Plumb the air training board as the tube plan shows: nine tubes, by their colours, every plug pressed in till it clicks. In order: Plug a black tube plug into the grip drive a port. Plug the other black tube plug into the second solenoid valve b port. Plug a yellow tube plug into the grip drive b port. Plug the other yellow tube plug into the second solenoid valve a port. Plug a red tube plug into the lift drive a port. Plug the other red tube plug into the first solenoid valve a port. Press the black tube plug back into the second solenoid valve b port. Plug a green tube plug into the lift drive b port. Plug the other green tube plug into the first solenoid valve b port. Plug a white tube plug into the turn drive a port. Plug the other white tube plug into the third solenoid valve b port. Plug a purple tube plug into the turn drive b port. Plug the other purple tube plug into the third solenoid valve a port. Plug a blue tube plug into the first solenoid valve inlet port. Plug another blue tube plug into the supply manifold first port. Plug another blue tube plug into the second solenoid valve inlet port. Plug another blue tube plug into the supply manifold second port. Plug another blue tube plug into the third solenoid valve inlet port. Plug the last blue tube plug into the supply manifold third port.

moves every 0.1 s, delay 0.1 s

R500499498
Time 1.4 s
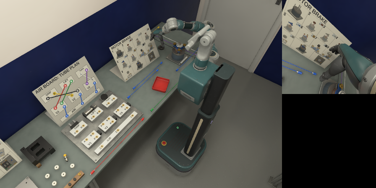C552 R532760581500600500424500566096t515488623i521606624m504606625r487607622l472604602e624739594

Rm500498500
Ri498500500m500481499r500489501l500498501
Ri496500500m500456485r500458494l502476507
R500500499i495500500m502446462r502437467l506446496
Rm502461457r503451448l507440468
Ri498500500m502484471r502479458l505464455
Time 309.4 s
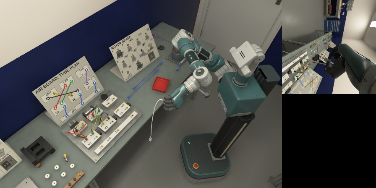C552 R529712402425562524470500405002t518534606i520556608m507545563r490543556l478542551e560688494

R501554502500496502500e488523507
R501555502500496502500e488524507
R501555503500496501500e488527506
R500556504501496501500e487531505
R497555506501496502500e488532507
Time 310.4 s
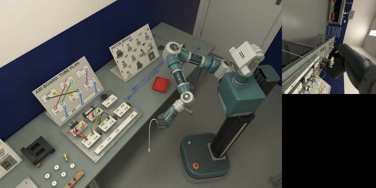C552 R523767409420559514482500402002t518534606i520556608m507545563r490543556l478542551e549718504

R466530529500498501500t501505497
R463523531t500504498
R461516532t500505497
R459511533t500504498
R458507533e511501523
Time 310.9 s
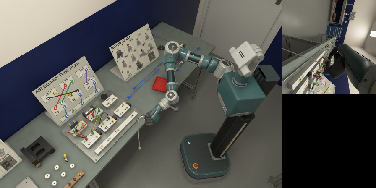C552 R505782424419558512485500401002t519534606i520556608m507545563r490543556l478542551e552728520

R458506533e510498519
R458505533500499501500e509498516
R458505534
R458504534
R458505534
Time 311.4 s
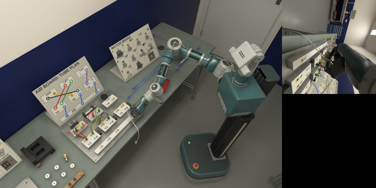C552 R483786441419557511486500401002t519534606i520556607m507545563r490543556l478542551e557728529

R459505533
R459504533
R459504533
R458505532
R460507532
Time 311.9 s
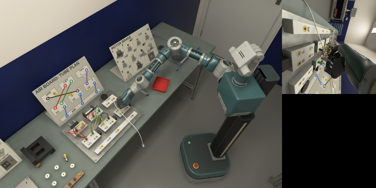C552 R460789459419557511486500401002t519534606i520556607m507545563r490543556l478542551e557726528

R463509529
R473514522
R484518513t500505497
R494514506
Rt500504498
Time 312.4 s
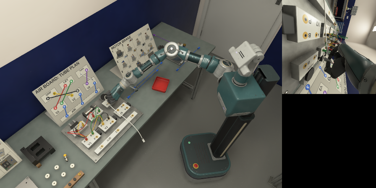C552 R443796472419558511486500401002t519534606i520556607m507545563r490543556l478542551e552728519

hold
hold
hold
R501500500
hold
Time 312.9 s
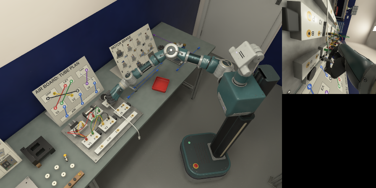C552 R443797473419557511486500401002t519534606i520556607m507545563r490543556l478542551e552729518

hold
hold
hold
hold
hold
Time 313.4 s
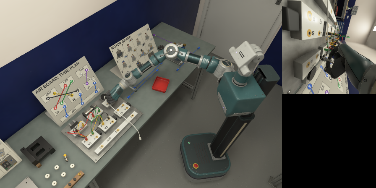C552 R443797473419557511486500401002t519534606i520556607m507545563r490543556l478542551e552729518

hold
R499502498501500502500
R497505497501500505500
R496508497502500506500t499507497i500493497
R496508499502500506500
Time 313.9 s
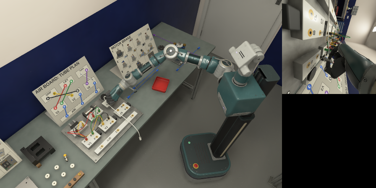C552 R442798472417555512486500401002t519534606i520556607m507545563r490543556l478542551e551733519

R497507499501500506500
R498508500501501505500i502492496
R499508500
R501506498t500508496
R502505498
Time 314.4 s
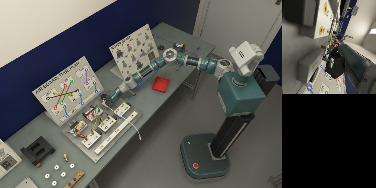C552 R439802472413548514485501401001t518534606i519556609m507545563r490543556l478542551e552743520

R502503499500500501500
R504502500
R506501499t501509496i501490495
R507501499t501511495i501488493
R507501499t502512494i502487492
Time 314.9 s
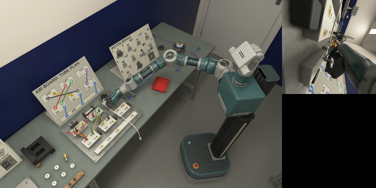C552 R440804472413547513485501401001t517534606i520556609m507545563r490543556l478542551e553746521

R508501499t502514492i501485490
R509501499t503515491i502484489
R507502498t503516491
R505503498i504483488
hold
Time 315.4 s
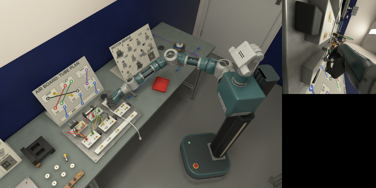C552 R442804472412546514485501401001t516535607i518557610m507545563r490543556l478542551e554747524

hold
hold
hold
hold
R504502499499499499500t504519489i504481486
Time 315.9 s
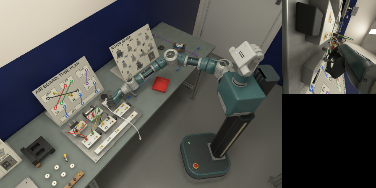C552 R442804472412546514485501401001t516535607i518556610m507545563r490543556l478542551e554747524

R505502499497499500500t505519488i505481485
R505504500497500500500
R505506500498500500500i505480485
R504508499498500499500
R504510499
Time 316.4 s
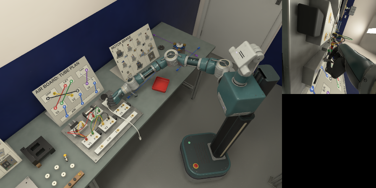C552 R442804472412546511486497401001t516535607i518556610m507545563r490543556l478542551e555749525

R504511499499500499500
R504512500499500499500
R503513500
R503514500500500499500
hold
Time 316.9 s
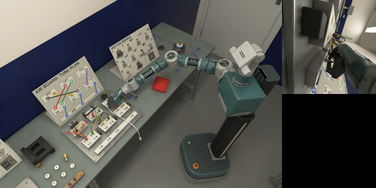C552 R442806472412546510486495401001t515535607i518557610m507545563r490543556l478542551e555752524

hold
R504507500
R504504500
hold
hold
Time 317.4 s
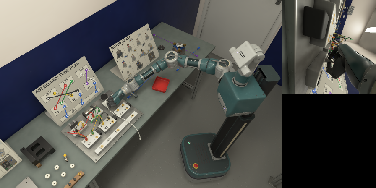C552 R442806472412546510486494401001t515535607i518557610m507545563r490543556l478542551e555752524

hold
R503501499t502511494i502489493
R502500499t500500499i500499500
R501499499t500499500i500501500
R501499499t500498500i500502500
Rt500497500i500503500
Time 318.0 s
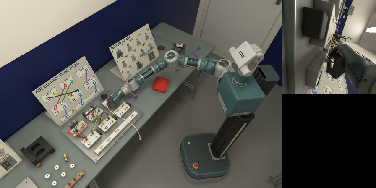C552 R443806472412547510486495401002t515534607i518557610m507545563r490543556l478542551e555751524

Rt500497500i500503500
Rt501493500i499510499m500499504r500498504l501498502
R504498498t501492500i498511499m500498507l500499503
R515493497t502495500i499507499m500498507r500498507l500498506
R527485496500501500500i500502499m500500506l500500504
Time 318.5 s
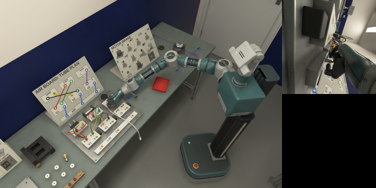C552 R443806472412547510486495401014t515526607i517567609m507543567r490541559l478540553e556751524

R528465494500503501500m500501504r500500504l500500502
R523448491501507501500r500500502l501500502
R522438485502510501500m500500502r500500502l500500502
R527442479502512501500
R538461470502514501500r500500501l500500501e498495498
